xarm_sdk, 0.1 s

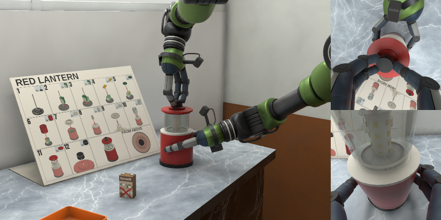R 568 -145 717, 90 19 -38, 21 -98 -1, 88, tips 0 -52 145, 12 53 147, -12 53 147. L 577 -140 850, 6 -18 -98, -33 93 -18, 22, tips 0 20 144, 12 -20 146, -12 -19 146. Base. Camera -336 787 1095, 70 -68 -21, -69 -72 0
right.set_servo_cartesian([568.4, -144.5, 717.2, -178.4, -67.4, 10.4])
right.set_gripper_position(592)
right.move_thumb(0.0, -52.2, 145.5)
right.move_index(11.5, 52.7, 146.6)
right.move_middle(-11.5, 52.6, 146.6)
left.set_servo_cartesian([577.1, -139.8, 850.3, -169.4, -0.3, -160.3])
left.set_gripper_position(148)
left.move_thumb(0.0, 19.8, 144.4)
left.move_index(11.5, -19.6, 145.9)
left.move_middle(-11.5, -19.0, 145.7)
base.move(0.0, 0.0, 0.0)

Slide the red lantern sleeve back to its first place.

right.set_servo_cartesian([568.0, -144.2, 715.9, -178.4, -67.3, 10.5])
right.set_gripper_position(491)
right.move_thumb(0.0, -18.6, 141.5)
right.move_index(11.5, 23.8, 145.1)
right.move_middle(-11.5, 23.7, 145.2)
left.set_servo_cartesian([578.4, -140.6, 850.4, -169.8, -0.1, -198.8])
left.set_gripper_position(49)
left.move_thumb(0.0, -1.0, 135.5)
left.move_index(11.5, -3.0, 140.1)
left.move_middle(-11.5, -4.4, 140.8)
base.move(0.1, -0.2, 0.0)
